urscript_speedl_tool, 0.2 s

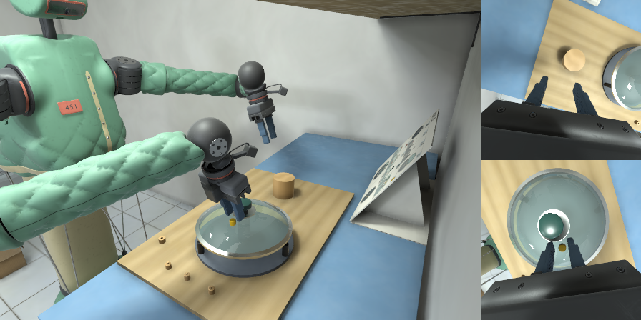R -25 383 579, 20 96 22, 73 0 -68, 26. L 90 311 914, 28 95 -15, -47 0 -88, 50. Base. Camera 1325, -1 39 92, 100 3 0

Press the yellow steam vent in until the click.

speedl(in_tool([0.000, 0.000, 0.000, 0.00, 0.00, 0.00]), a=5) # right
rq_move(195) # right
speedl(in_tool([0.000, 0.000, 0.000, 0.00, 0.00, 0.00]), a=5) # left
rq_move(140) # left
set_base([0.000, 0.000, 0.00])
